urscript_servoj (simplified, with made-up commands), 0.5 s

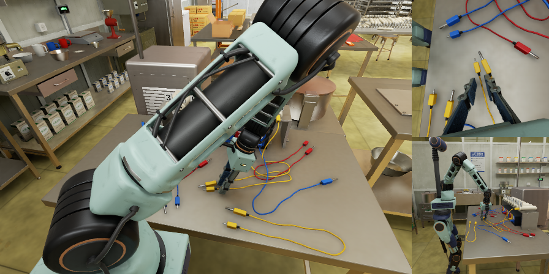R joints 63 50 36 112 -20 42 -119, 382 -155 877, -7 34 -94, 98 20 0, 25. Torso joints 426. Base. Camera -110 -181 1465, 79 13 -60, 14 -99 -3
servoj([1.1057, 0.8679, 0.6352, 1.9606, -0.3424, 0.7273, -2.0811])
rq_move(209)
set_torso([0.426])
set_base([0.000, 0.000, 0.0000])

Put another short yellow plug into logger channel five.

servoj([1.0780, 0.8419, 0.6405, 2.0325, -0.3379, 0.6698, -2.0359])
set_base([0.000, 0.000, 0.0003])
